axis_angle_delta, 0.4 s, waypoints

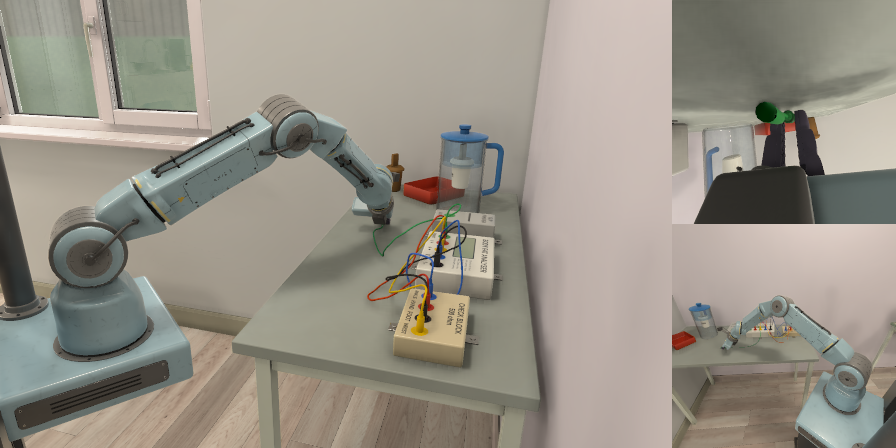R 802 119 802, 55 43 -71, -63 78 -2, 11. Base. Camera -16 -880 1268, 51 78 -35, 84 -55 0

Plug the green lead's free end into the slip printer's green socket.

position: 0.3 -1.1 6.4; rotation: -0.76 -0.09 0.65 21.5; gripper: 0.0
base: 0.0 0.0 0.0
